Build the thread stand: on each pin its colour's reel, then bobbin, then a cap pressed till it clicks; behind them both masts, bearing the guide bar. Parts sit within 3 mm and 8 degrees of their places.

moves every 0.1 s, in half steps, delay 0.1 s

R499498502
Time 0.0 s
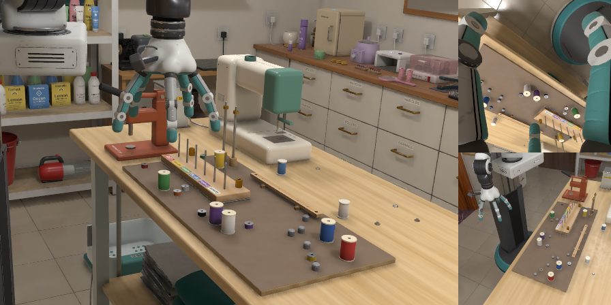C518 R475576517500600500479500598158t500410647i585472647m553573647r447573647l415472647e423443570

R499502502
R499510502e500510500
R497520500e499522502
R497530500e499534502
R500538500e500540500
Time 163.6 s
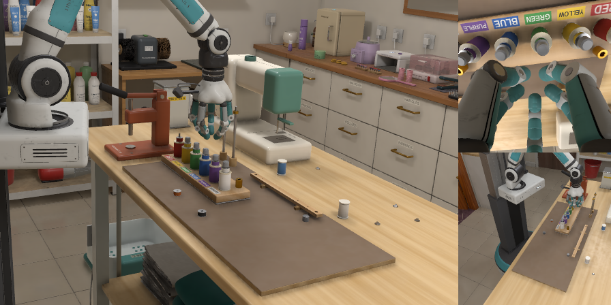C518 R499621653502600503555496583027t500478647i521494647m513517646r488518647l479493647e429495613

R582522436501514496500
R579524433503514497500
R576524431504514495500
R571524427502514494500
R567522420501514496500
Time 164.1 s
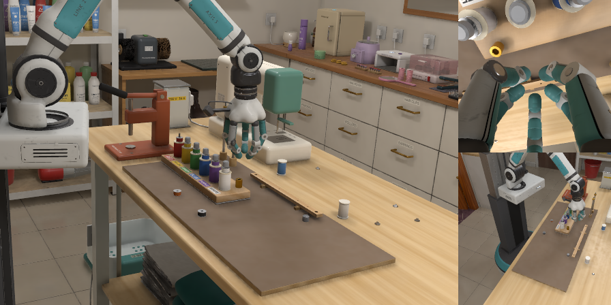C518 R521628636505600505566492575027t500478647i521494647m513517646r488518647l479493647e443502609

R560522415503514497500
R555524413503514497500
R551524410501512496500
R551522410502512494500
R551522410504514495500
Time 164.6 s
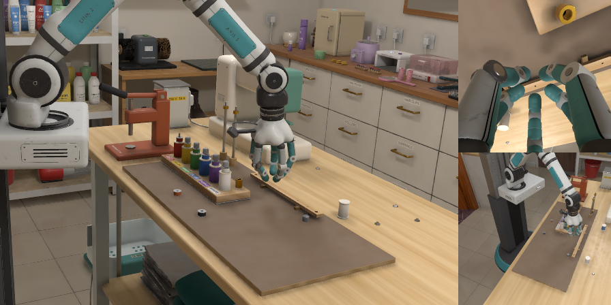C518 R538636610509599507575488565027t500478647i521494647m513517646r488518647l479493647e454509600

R551524410503514497500
R549522413503514497500
R544520422501514496500
R532518446501512496500
R518518469500508497500
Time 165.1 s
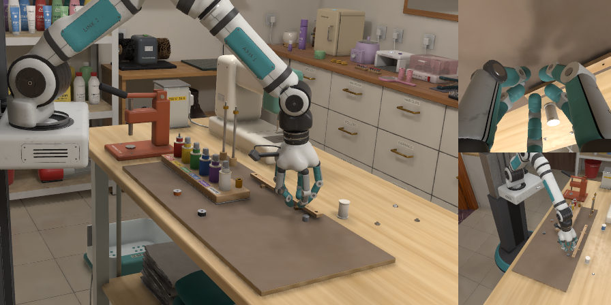C518 R550642590512599508582485556027t500478647i521494647m513517646r488518647l479493647e462518591

R507510488
R501502496
R498498499501500498500
hold
hold
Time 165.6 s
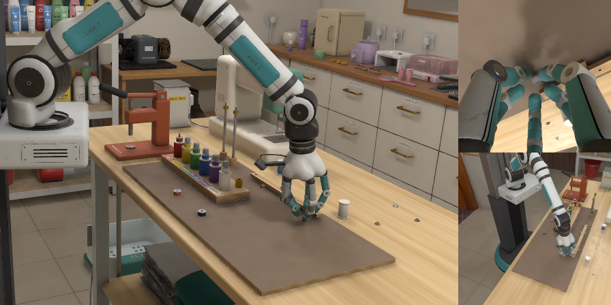C518 R552644587513599508583484554027t500478647i521494647m513517646r488518647l479493647e463519590

R499504502
R500510503
R500516503
R500518503
R500514500
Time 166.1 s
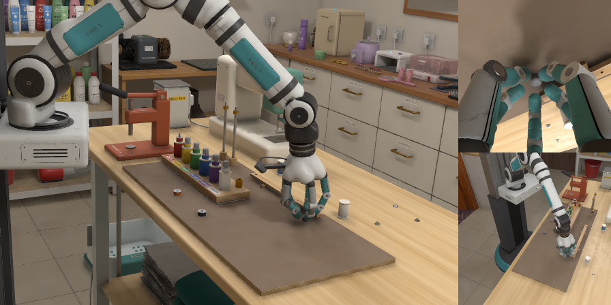C518 R552647588513599508583484554027t500478647i521494647m513517646r488518647l479493647e465521590

R498508499499500502500
R493504499495500506500
R487502500491500511500
R486502498491500514500
R487500497494500513500
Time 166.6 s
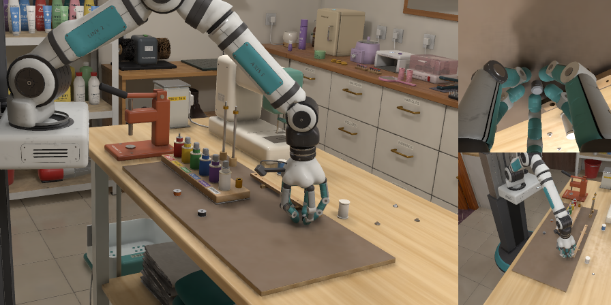C518 R551649588508600504584491554026t500480646i521494647m513517646r488518647l479493647e467523591

R485500496497500510500
R484498494
Ri500499500
hold
R506500502
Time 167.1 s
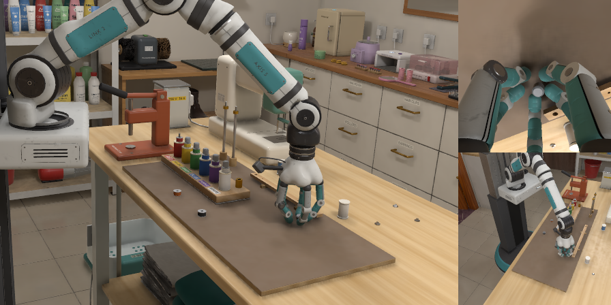C518 R548649587502600502584498554027t500479646i521494647m513517646r488518647l479493647e467523591

R510500503
R507498504
hold
R498498499
hold
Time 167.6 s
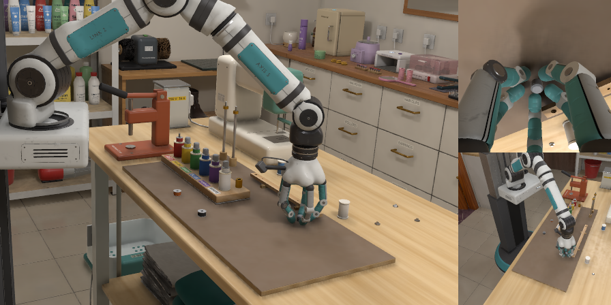C518 R550649587502600502584498554027t500478647i521493647m513517646r488518647l480493647e468524592

hold
hold
R500498503
R502498507
hold
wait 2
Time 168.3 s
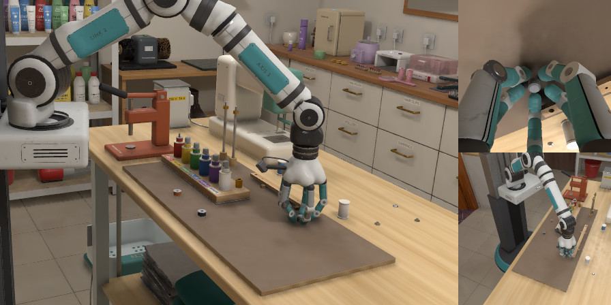C518 R550649588502600502584498554027t500478647i521493647m513517646r488518647l480493647e468524592

Rt500503500i496501500m498498500r502497500l504501500
R500498500501498498500t500505500i495502500m497496500r503496500l505502500
Rt500505500i495502500r503495500l505502500
R498498499500500500500t500505500i494502500m497496500r503495500l505502500
Rt500505500i494502500m497496500r503495500l505502500
Rt500505500i494502500m497496500r503495500l506502500
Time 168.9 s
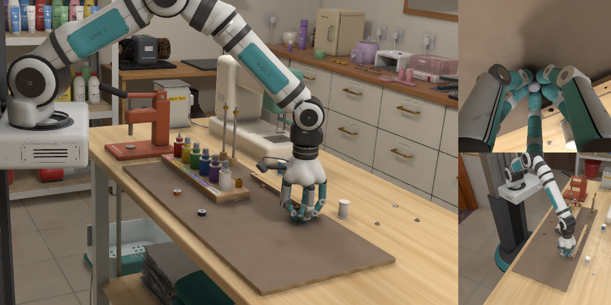C518 R550649588502600502584497555016t500484647i515495647m510513647r491513647l485495647e468524592

Rt500502500i498501499m497496500r501499499l506502499
R497498500t500503498i494502497m497496498r504495497l505502497
R495486503500498500500t500507496i488504493m494492494r507490493l511503493
R491470511500496500500t500511493i483505489m491487489r510486490l516505489
R475464536500492500500i483505489m491487490r510486490
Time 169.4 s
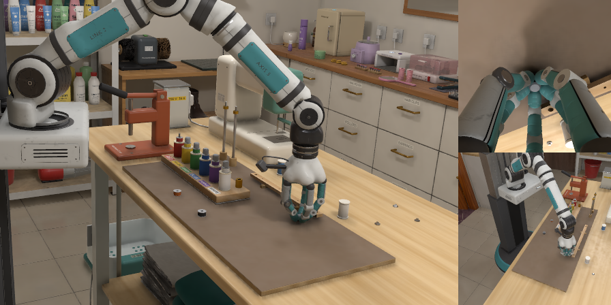C518 R550647589502600502583497556011t500486647i513496648m508511647r492511647l487496647e466522593

R459466565500488500500
R449472583500488500500
R448476587500488500500r510488491
R447478589502488501500l515504491
R445478587502488501500
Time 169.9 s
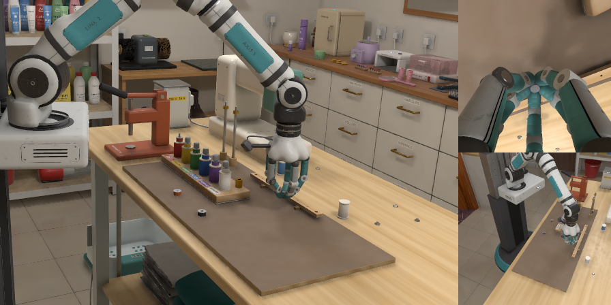C518 R539639608502600502577497564010t500487646i513496647m508511646r492510647l488496647e457512602

R447478586500488500500
R447478586500488500500
R445478585502488501500
R444476583502486501500
R439476579502486501500
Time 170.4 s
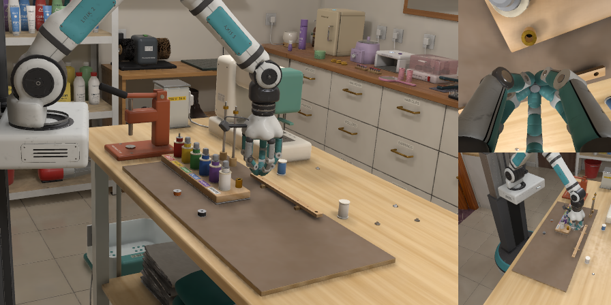C518 R524634632502600502569497572010t500487646i513496647m508511646r492510647l488496647e447505611

R432478576502488501500
R425478571502488501500
R424476567502488501500
R422476562500488500500
R420478561500488500500
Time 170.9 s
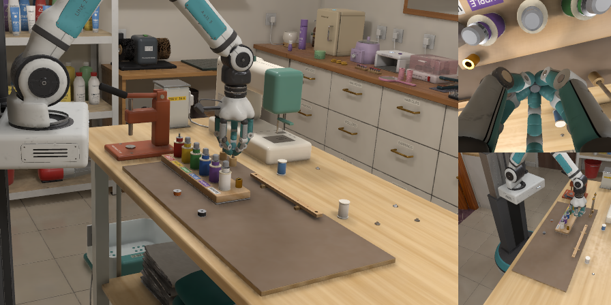C518 R505628653501600502560497580010t500487646i513496647m508511646r492510647l488496647e434498617

R420478561502488501500
R420478561502488501500
R419478560502488501500
R419478560500488503500i484506490m492487491l515503491
R423480558500488503500
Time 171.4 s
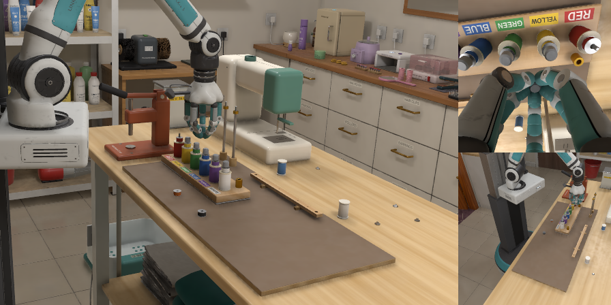C518 R483622670501600502551497586010t500487646i513496647m508511646r492510647l488496647e421494619

R431486552502488501500
R453502534502490501500
R477516515502492501500
R492514504
hold
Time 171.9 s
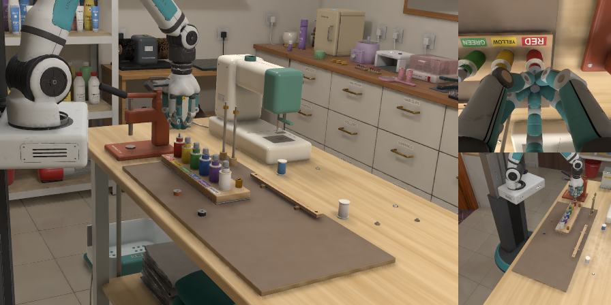C518 R471623680500600502542498591010t500487646i513496647m508511646r492510647l488496647e418494621

hold
hold
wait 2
R500502497498500499500
R500508497496500499500
R500510497i483506490r511489491l515502492
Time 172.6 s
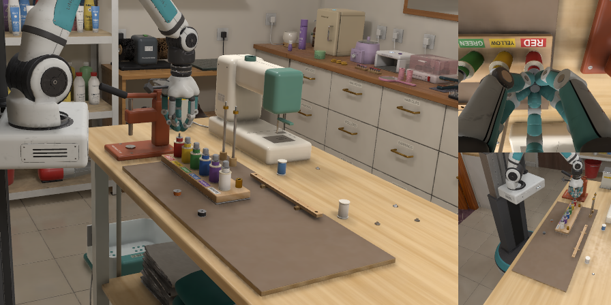C518 R471624680500600501542499591010t500487646i513496647m508511646r492510647l488496647e419494622

R500508497
R500508497
R498508499
R498508499
R500508497
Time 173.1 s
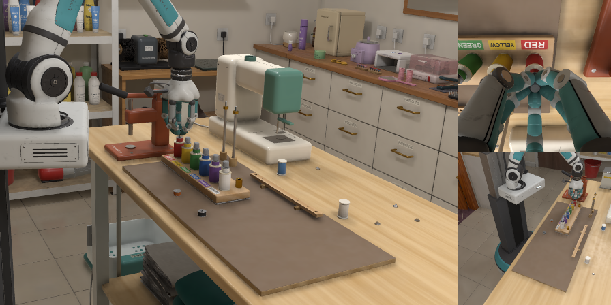C518 R471626680500600501542499591010t500487646i513496647m508511646r493511647l488496647e420495624

R500506497
R498506499
R498508499
R500510497
R500508497
